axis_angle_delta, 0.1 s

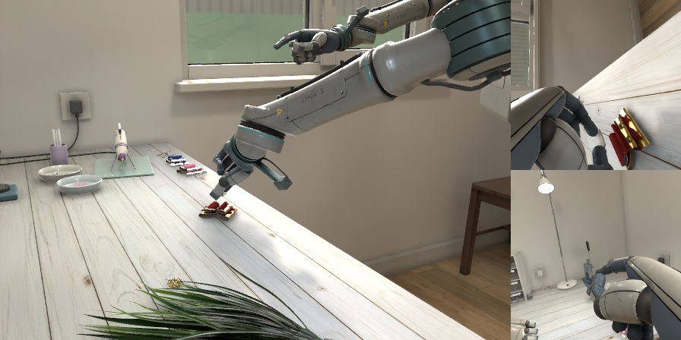R 537 -97 1040, 20 78 -59, 95 -1 31, 0, tips 33 78 95, 29 110 115, 5 29 74, -8 26 68, -19 28 65. L 652 203 795, 68 -5 -73, 5 100 -1, 1, tips 17 -29 105, 19 -57 104, 7 -34 79, -8 -30 72, -17 -31 63. Camera 379 1056 1080, 22 -94 -26, -97 -23 0

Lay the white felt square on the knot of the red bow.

right position: 0.0 0.0 0.0; thumb: 0.0 -0.1 0.0; index: 0.0 0.1 0.0; middle: 0.0 0.0 0.0; ring: 0.0 0.0 0.0; little: 0.1 0.0 0.0
left position: 0.2 -0.3 -1.1; rotation: 0.07 0.72 -0.69 2.2; gripper: 0.0; thumb: 0.0 -0.1 -0.1; index: 0.1 0.4 -0.2; middle: 0.0 0.0 0.0; ring: 0.0 0.0 -0.2; little: 0.1 0.0 0.1
